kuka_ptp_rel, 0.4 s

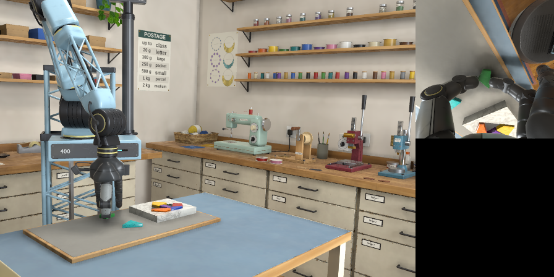R joints 20 37 34 123 -42 31 -127, 591 63 882, 1 1 -100, -99 12 -1, 19, tips 0 -24 158, 30 112 167, 0 19 160, -30 112 167. Torso joints 519. Camera 1848 -11 1254, -95 29 -11, 29 96 4

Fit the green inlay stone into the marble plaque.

PTP_REL {A1 1.56, A2 -2.49, A3 2.40, A4 0.03, A5 2.96, A6 2.22, A7 -0.41}
GRIP(4.4)
